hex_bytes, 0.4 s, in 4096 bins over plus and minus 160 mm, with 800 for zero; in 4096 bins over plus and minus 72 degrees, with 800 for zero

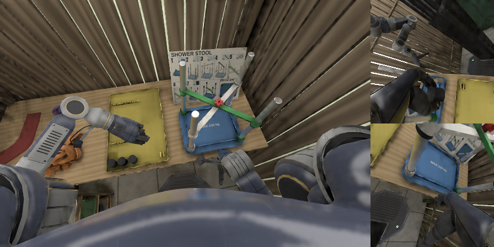R 154 639 91, 3 92 -40, 16 39 91, 96, tips 15 -12 123, 21 106 124, 4 106 125, -13 107 122, -28 104 102. L -183 547 208, 28 92 27, -84 10 54, 30, tips 16 -22 124, 23 -67 125, 6 -68 125, -10 -42 56, -22 -42 51. Base. Head -6 64. Camera 1565, 0 90 44, 100 0 0

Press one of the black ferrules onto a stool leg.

8008047FF8008008000008008008008008008008008008008008008008008008004A07664E37C57F5789D6F800800800800800800800800800800800800800800800800800800800800
